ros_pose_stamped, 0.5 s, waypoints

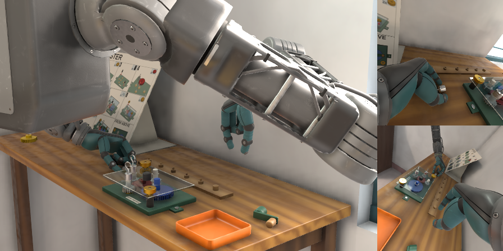R 469 -141 943, -1 0 -100, 35 94 0, 16, tips 15 25 125, 15 69 126, 6 43 74, -10 40 66. L 522 220 813, -23 -73 -65, -95 30 0, 16, tips 16 -25 124, 15 -68 125, 6 -43 74, -10 -40 66. Base. Camera -546 -700 1278, 80 54 -24, 56 -83 -1
right_pose: {position: {x: 0.4690, y: -0.1410, z: 0.9430}, orientation: {x: -0.177, y: -0.984, z: 0.002, w: 0.002}}
right_gripper: {position: 0.0158}
right_thumb: {thumb_x: 0.0149, thumb_y: 0.0254, thumb_z: 0.1248}
right_index: {index_x: 0.0151, index_y: 0.0689, index_z: 0.1255}
right_middle: {middle_x: 0.0061, middle_y: 0.0435, middle_z: 0.0739}
right_ring: {ring_x: -0.0101, ring_y: 0.0403, ring_z: 0.0657}
left_pose: {position: {x: 0.5224, y: 0.2200, z: 0.8129}, orientation: {x: 0.535, y: -0.733, z: 0.249, w: 0.339}}
left_gripper: {position: 0.0158}
left_thumb: {thumb_x: 0.0157, thumb_y: -0.0249, thumb_z: 0.1241}
left_index: {index_x: 0.0152, index_y: -0.0682, index_z: 0.1255}
left_middle: {middle_x: 0.0061, middle_y: -0.0432, middle_z: 0.0741}
left_ring: {ring_x: -0.0100, ring_y: -0.0401, ring_z: 0.0658}
base: {forward: 0.0000, left: 0.0000, turn_left: 0.000}

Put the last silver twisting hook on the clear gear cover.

right_pose: {position: {x: 0.4694, y: -0.1413, z: 0.9426}, orientation: {x: -0.179, y: -0.984, z: 0.003, w: 0.002}}
right_gripper: {position: 0.0165}
right_thumb: {thumb_x: 0.0148, thumb_y: 0.0255, thumb_z: 0.1248}
right_index: {index_x: 0.0146, index_y: 0.0695, index_z: 0.1255}
right_middle: {middle_x: 0.0065, middle_y: 0.0436, middle_z: 0.0736}
right_ring: {ring_x: -0.0101, ring_y: 0.0402, ring_z: 0.0652}
left_pose: {position: {x: 0.5220, y: 0.2198, z: 0.8126}, orientation: {x: 0.535, y: -0.734, z: 0.244, w: 0.338}}
left_gripper: {position: 0.0040}
left_thumb: {thumb_x: 0.0147, thumb_y: -0.0312, thumb_z: 0.1242}
left_index: {index_x: 0.0154, index_y: -0.0570, index_z: 0.1257}
left_middle: {middle_x: 0.0061, middle_y: -0.0433, middle_z: 0.0743}
left_ring: {ring_x: -0.0100, ring_y: -0.0406, ring_z: 0.0651}
